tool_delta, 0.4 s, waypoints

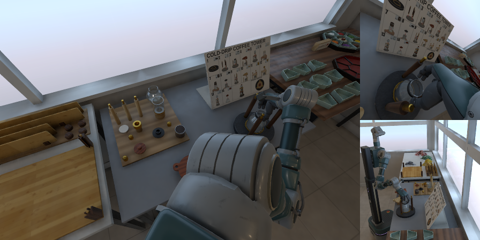R 373 550 458, 0 100 0, 16 0 99, 57, tips 15 10 125, 24 83 125, 6 83 125, -10 41 64, -22 40 58. Base. Head -61 53. Camera 684, 0 80 60, 100 0 0

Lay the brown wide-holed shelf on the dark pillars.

R499500430499501501501t500500500i500500500m500500500r500500502l501500501 B500500500 E500500
